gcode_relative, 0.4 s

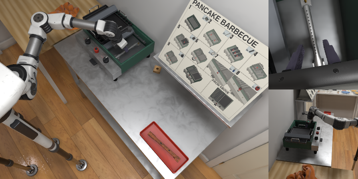R 806 -172 123, 34 -8 -94, -24 -97 -1, 45. Base. Camera 158 -706 1133, 39 27 -88, 58 -82 0

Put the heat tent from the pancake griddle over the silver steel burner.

G91 G1 X9.8 Y6.8 Z78.5 A-0.6 B-1.1 C0.0 S74.0
